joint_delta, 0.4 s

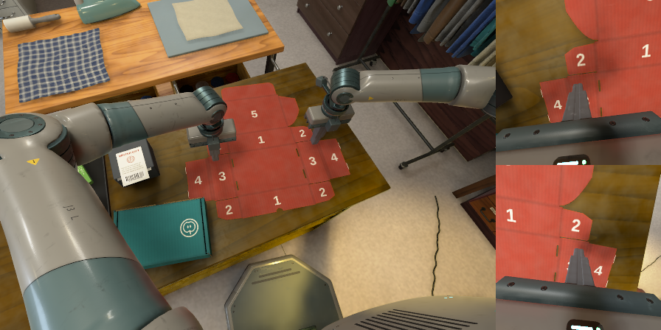R joints 70 31 -97 94 -109 74 -112, 588 -144 49, 0 0 -100, 0 -100 0, 0. L joints 78 35 -109 95 76 -66 65, 590 200 48, 0 0 -100, 0 -100 0, 0. Torso joints 867. Base. Camera 214 212 781, 40 -14 -91, -21 -98 5

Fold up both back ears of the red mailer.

R473487491461481472486501 L467486498461482523488501 B500500500
